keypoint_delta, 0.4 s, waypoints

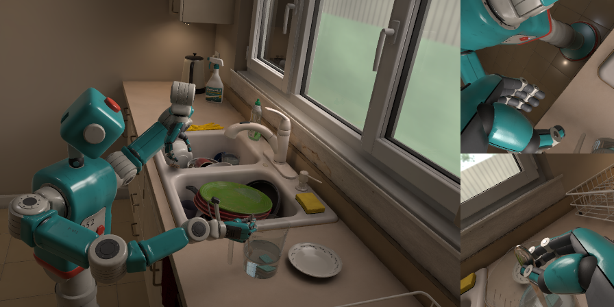R 109 593 894, 51 16 84, 86 1 -52, 0, tips 10 26 82, 15 36 83, 3 35 82, -7 28 37, -14 28 34. L -87 474 1016, 52 85 -1, 81 -49 33, 32, tips 10 -10 82, 14 -52 83, 2 -52 83, -8 -52 80, -18 -54 72. Camera 768, 4 41 91, 100 -9 0

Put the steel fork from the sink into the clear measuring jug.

R500506500t503519490i498491496m500490494r500500500l501499500 L500500500496503499503498502t500500500i500500499r500500500l500501501
